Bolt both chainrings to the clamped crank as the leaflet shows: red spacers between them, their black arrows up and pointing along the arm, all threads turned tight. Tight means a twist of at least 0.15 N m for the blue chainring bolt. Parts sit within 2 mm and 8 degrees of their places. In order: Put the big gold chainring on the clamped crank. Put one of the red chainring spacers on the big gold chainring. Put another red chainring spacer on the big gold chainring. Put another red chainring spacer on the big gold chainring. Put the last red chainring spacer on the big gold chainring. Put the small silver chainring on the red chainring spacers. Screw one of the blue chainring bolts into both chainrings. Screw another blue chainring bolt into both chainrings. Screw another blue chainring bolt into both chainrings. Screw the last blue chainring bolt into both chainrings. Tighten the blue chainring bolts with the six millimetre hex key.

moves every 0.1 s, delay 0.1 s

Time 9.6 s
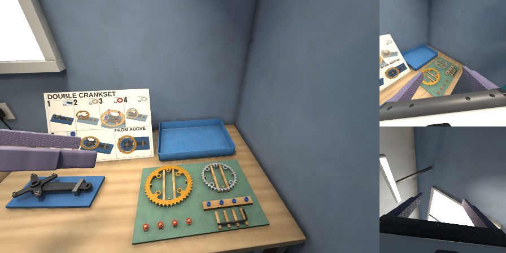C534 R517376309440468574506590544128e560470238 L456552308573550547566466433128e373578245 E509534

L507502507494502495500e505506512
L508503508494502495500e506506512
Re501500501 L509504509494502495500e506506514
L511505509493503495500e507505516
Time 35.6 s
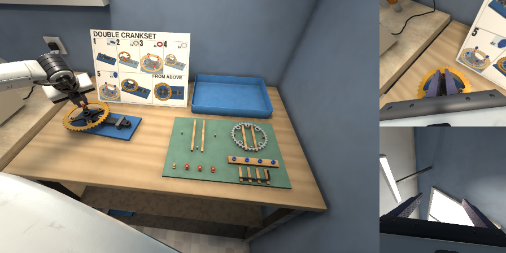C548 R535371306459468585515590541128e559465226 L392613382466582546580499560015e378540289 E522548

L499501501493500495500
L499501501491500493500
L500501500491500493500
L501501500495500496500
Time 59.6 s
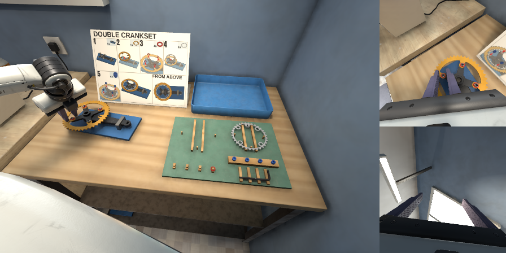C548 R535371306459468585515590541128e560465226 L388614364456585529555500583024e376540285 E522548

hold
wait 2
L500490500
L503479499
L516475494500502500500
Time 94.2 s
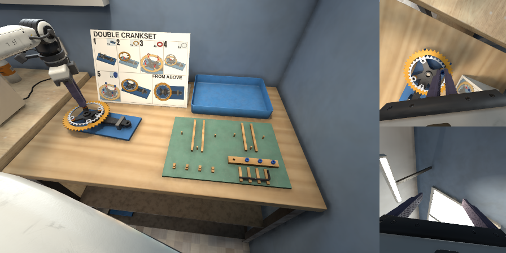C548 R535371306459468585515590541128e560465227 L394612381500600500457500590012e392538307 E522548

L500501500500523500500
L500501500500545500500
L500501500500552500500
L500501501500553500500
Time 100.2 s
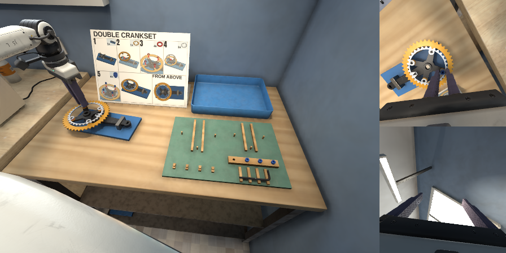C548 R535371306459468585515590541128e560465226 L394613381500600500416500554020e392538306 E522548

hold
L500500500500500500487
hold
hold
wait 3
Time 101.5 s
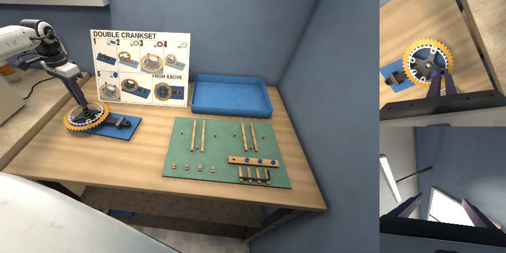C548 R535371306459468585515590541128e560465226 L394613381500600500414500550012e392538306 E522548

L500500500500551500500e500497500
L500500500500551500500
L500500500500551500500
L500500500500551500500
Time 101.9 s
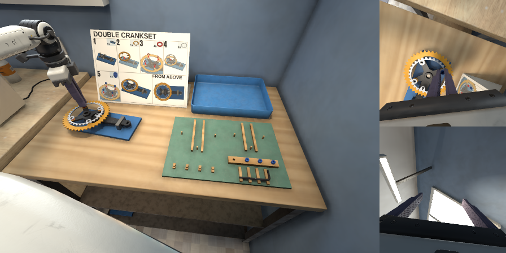C548 R535371306459468585515590541128e560465226 L394613381500600500474500597012e391537306 E522548

L500500500500551500500
L500500501500551500500
L500500501500551500500
L500500501500551500500
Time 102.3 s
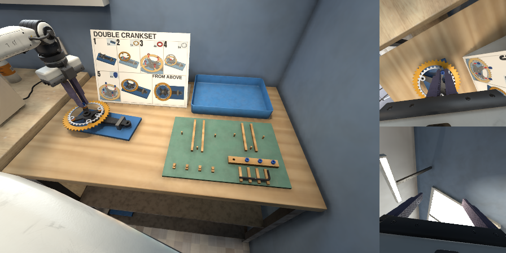C548 R535371306459468585515590541128e560465226 L394613381500600500541500591012e391538306 E522548

L500500501500551500500
L500500501500551500500
L500500502501551500500
L501500502501551500500e500497500
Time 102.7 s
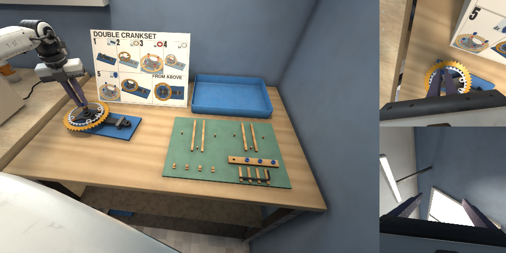C548 R535371306459468585515590541128e560465226 L394613381500600499597500525012e391539306 E522548

L501500502500551500500
L501500502500551500500
L501500502501551500500
L502500502501551499500
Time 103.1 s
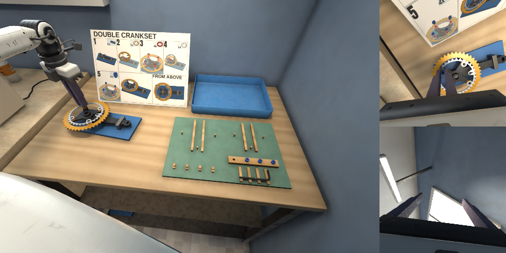C548 R535371306459468585515590541128e560465226 L394613381500600499586500450012e392538307 E522548

L502500502500551499500
L502500502500551500500
L502500501500551500500
L502500501500551499500
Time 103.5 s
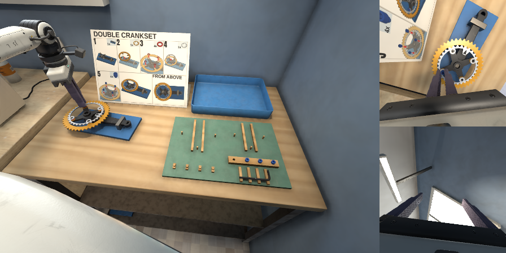C548 R535371306459468585515590541128e560465226 L393613381500600500535500406012e392539306 E522548

L502500501500551499500
L502500501500551499500e500497500
L502500500500552499500
L502500500500552500500
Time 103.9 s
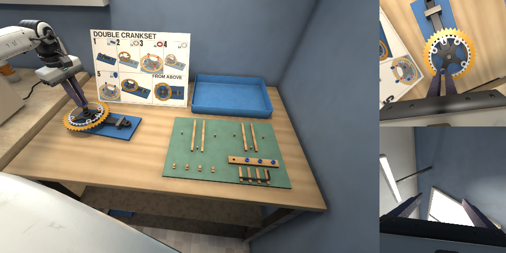C548 R535371306459468585515590541128e560465226 L393613381500600500458500409012e392539306 E522548

L502500500500551500500
L502500500500547500510
L502500500500529500507
L502500499499510500500
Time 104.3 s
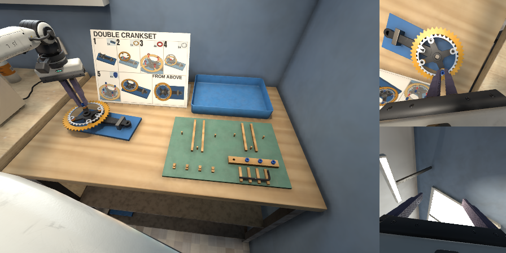C548 R535371306459468585515590541128e560465226 L394613381500600500405500469012e391539306 E522548

hold
L499500500500496500500
L499500500500478500500
L500500500500458500500
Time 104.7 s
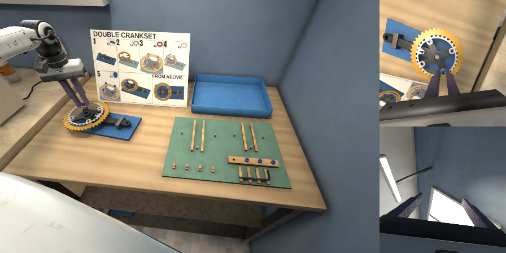C548 R535371306459468585515590541128e559465226 L394613381500600500406500466019e392539306 E522548

L500500500500450500500
L500500500500449500500
L500500500500449500500e499497499
L500500500501449500500
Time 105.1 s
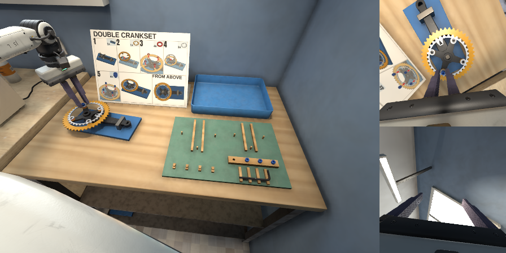C548 R535371306459468585515590541128e559465226 L394613381500600500455500411019e392539307 E522548

L500500500501449500500
L500500500500449500500
L500500500500449499500
L500500500500449500500
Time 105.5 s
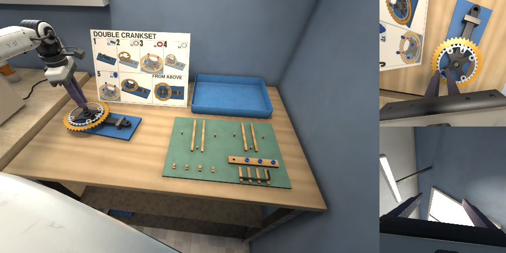C548 R535371306459468585515590541128e559465226 L394613381500600500532500405019e391539306 E522548

L499500500500449500500
L500500500500449500500e500497500
L500500500500449500500
L501500500500450500500
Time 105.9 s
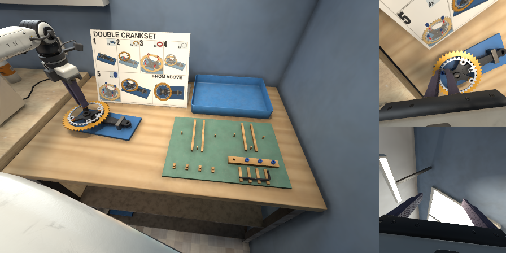C548 R535371306459468585515590541128e559465226 L394613381500600500590500456019e392538306 E522548

L500500500500449500500
L500500500500449500500
L500500500500449500500
L500500500500449500500
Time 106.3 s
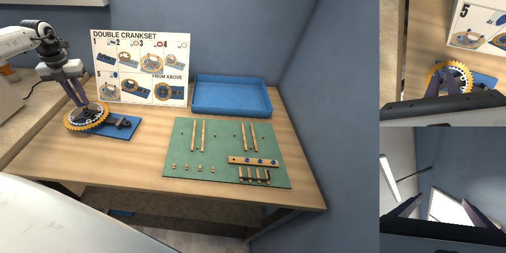C548 R535371306459468585515590541128e559465226 L394613381500600500595500532019e392538307 E522548

L500500500500449500500
L500500500500449500500e499497499
L500500500500449500500
L500500500500449500500
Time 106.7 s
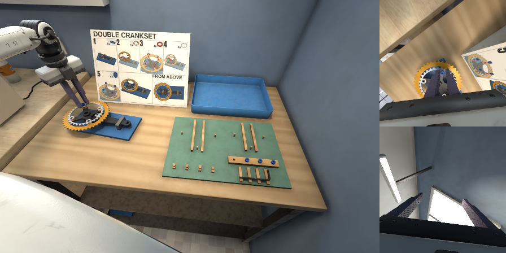C548 R535371306459468585515590541128e559465226 L394613381500600500544500590019e392538306 E522548

L500501500500449500500
L500500500500449500500
L500500500500449500500
L500500500500449500500
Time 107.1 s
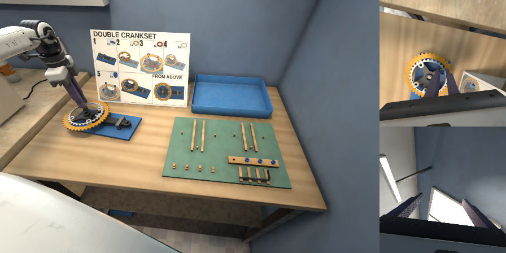C548 R535371306459468585515590541128e559465226 L394613381500600500477500597019e392538306 E522548

L500500500500449500500
L500500500500453500500e501496501
L500500500500471500500
hold
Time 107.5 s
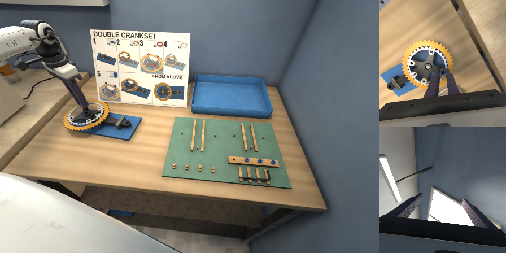C548 R535371306459468585515590541128e559465226 L394613381500600500413500550019e391538306 E522548

hold
L500500500499500500488
hold
hold
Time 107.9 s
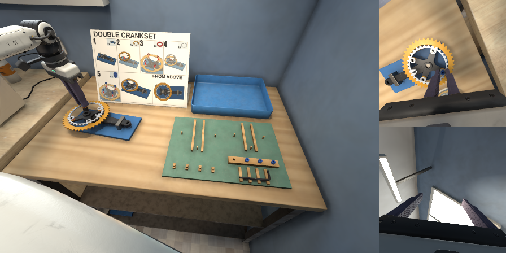C548 R535371306459468585515590541128e559465226 L394613381500600500411500546015e392537307 E522548

hold
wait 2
L500500499500522500500
L500500499500544500500
L500500499500550500500
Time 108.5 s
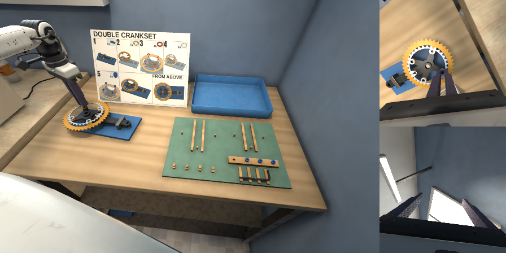C548 R535371306459468585515590541128e559465226 L394613381500600500419500558012e392537307 E522548

L500500500500550500500
L500500500500551500500
L500500500500551500500
L500500500500551500500
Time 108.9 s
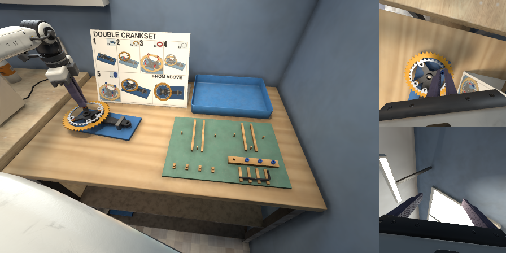C548 R535371306459468585515590541128e559465226 L394613381500600500474500596012e392538306 E522548

L499500501500551500500
L500500501500551500500
L500500501500551500500e500497500
Re503501502 L500500502501551500500
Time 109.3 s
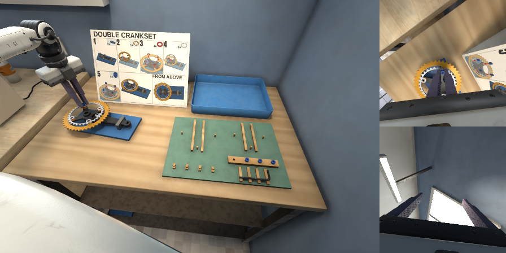C548 R535371306459468585515590541128e559465226 L394613381500600499558500581012e391539306 E522548

L500500502501551500500
L500500502501551500500
L500500502501551500500
L501500502500551500500
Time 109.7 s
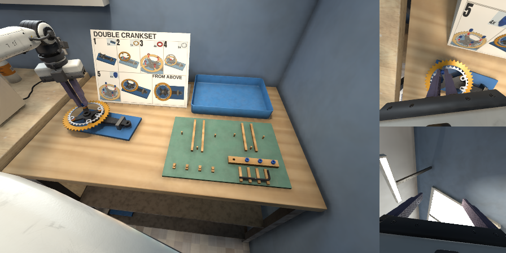C548 R535371306459468585515590541128e560465227 L394613381500600500599500516012e391538306 E522548

L501500502500551500500
L501500502501551499500
L502500502501551499500
L502500502500551500500
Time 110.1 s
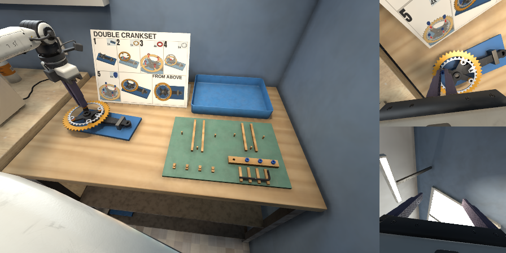C548 R535371306459468585515590541128e560465227 L394613381500600499587500450012e391539306 E522548

L502500502500551500500
L502500502500551499500e501497501
L503500501500551499500
L503500501500551500500
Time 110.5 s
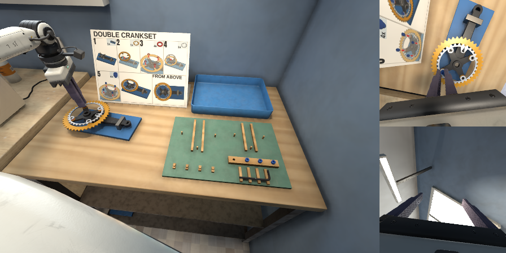C548 R535371306459468585515590541128e560465227 L393613381500600500516500401012e391539306 E522548

L503500501500551500500
L503500500500552499500
L503500500500552499500
L502500500500551500500
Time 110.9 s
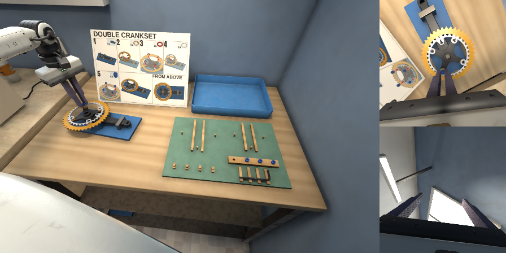C548 R535371306459468585515590541128e560465226 L393613381500600500441500419012e391539306 E522548

L502500500499547500510
L502500499499529500508
L502500499500510500500
hold
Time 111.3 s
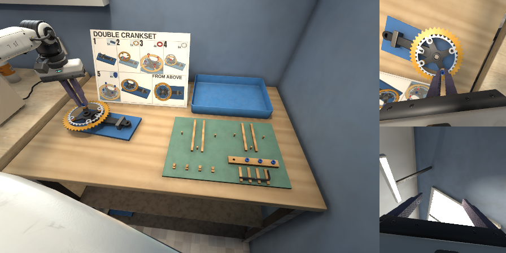C548 R535371306459468585515590541128e560465226 L394613381500600500405500470012e392539306 E522548

hold
hold
L500500500500496500500
L500500500500478500500
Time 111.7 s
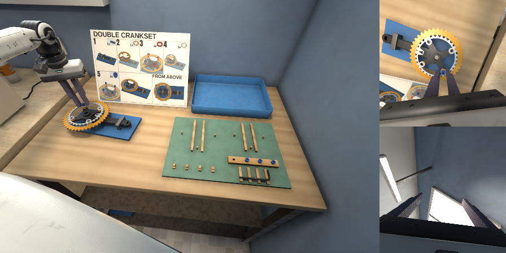C548 R535371306459468585515590541128e560465226 L394613381500600500404500472020e391539306 E522548

L500500500500459500500e501497501
L500500500500451499500
L500500501500449499500
L500500500500448500500
